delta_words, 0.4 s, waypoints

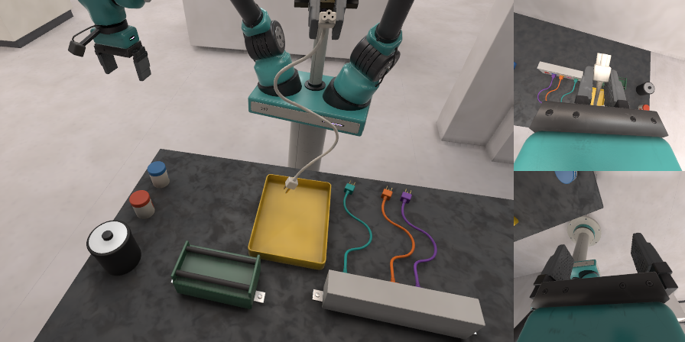R -335 384 733, 0 100 0, -93 0 37, 94. L 93 174 455, -11 47 -87, -99 0 13, 21. Camera 683, -1 72 70, 100 2 0

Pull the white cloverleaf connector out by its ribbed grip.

L left 1 tipaway 0 close 21
